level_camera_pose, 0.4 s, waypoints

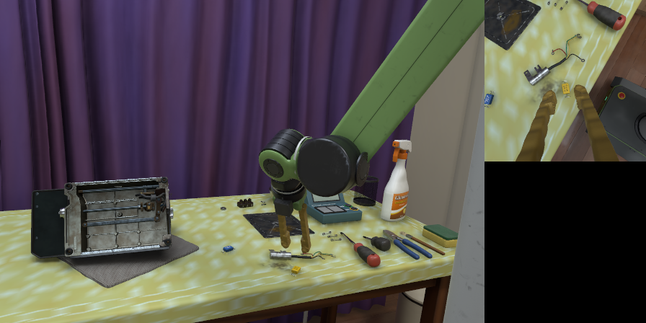R 142 374 847, 21 88 43, 90 0 -44, 30. Camera 461, 1 22 97, 100 -6 0
R536594462521588543590500456030

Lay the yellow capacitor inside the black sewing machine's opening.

R536595462522587544589500454030
